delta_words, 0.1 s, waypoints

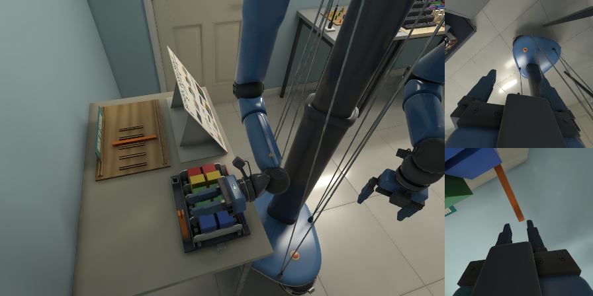R -53 574 301, -95 10 -29, 26 -22 -94, 34. L 460 609 324, 0 100 0, -87 0 49, 94. Base. Camera 762, 2 76 66, 100 -3 0

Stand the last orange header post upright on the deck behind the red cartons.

R left 9 up 13 away 3 tipnear 7 cw 1 tipright 6 L left 1 down 1 tipaway 0 B500500500
